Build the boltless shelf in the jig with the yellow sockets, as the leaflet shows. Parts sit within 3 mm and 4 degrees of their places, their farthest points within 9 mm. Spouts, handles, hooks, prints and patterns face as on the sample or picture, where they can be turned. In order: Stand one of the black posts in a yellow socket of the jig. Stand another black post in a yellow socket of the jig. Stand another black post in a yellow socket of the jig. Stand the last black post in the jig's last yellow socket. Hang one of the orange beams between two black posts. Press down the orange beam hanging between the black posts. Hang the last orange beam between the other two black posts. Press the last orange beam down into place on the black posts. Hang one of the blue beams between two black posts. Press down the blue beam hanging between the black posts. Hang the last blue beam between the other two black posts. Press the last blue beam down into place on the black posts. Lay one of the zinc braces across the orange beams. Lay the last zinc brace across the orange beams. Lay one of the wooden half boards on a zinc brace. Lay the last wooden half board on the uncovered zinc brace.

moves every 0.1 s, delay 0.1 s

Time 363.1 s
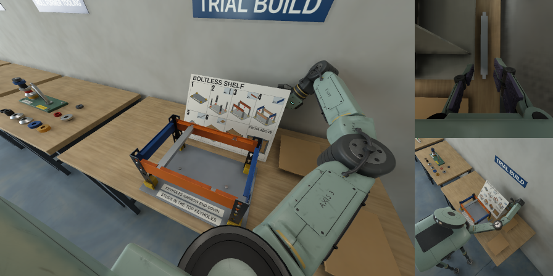C544 R576602397456588518540501592042e578563300 E523545

R499506501
hold
R500500500
hold
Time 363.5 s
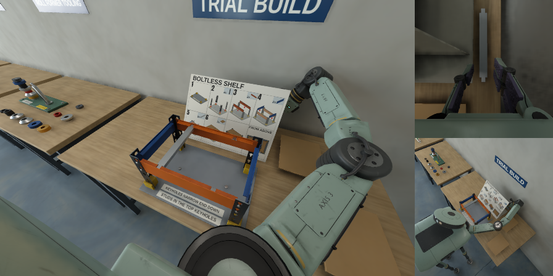C544 R576604398457588519540500592042e578564300 E523545

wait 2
R496502501
R492505503
R486510505500500499500
R483513507e500502500
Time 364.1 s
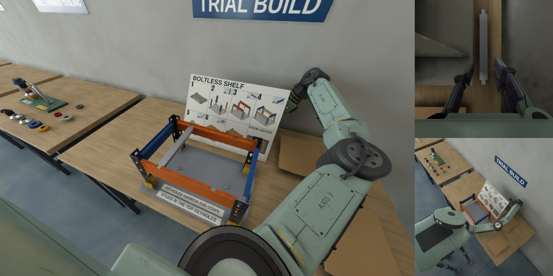C544 R574605398457588519540500592041e578564300 E523545

R485515506e500504500
R489516504e501506500
R493517502e501508499
R496515502
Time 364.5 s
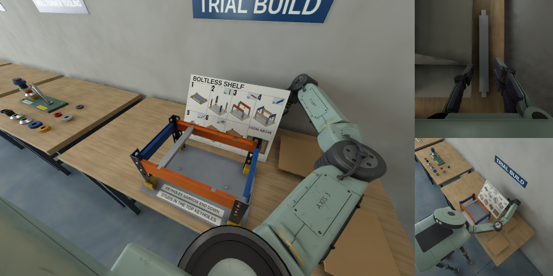C544 R568612401457589519540500592041e579567301 E523545

R498511501
R499506501
R499503500
R500501500
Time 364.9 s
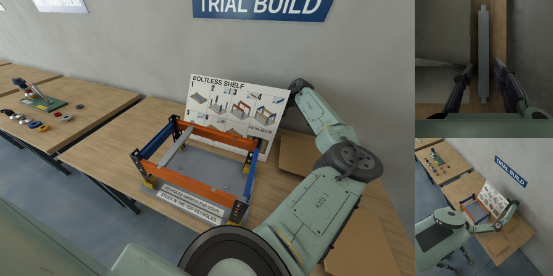C544 R567616401457588519540500592042e579569301 E523545

hold
hold
R500500500500500500460
R500500500500500500460
R500500500500500500460
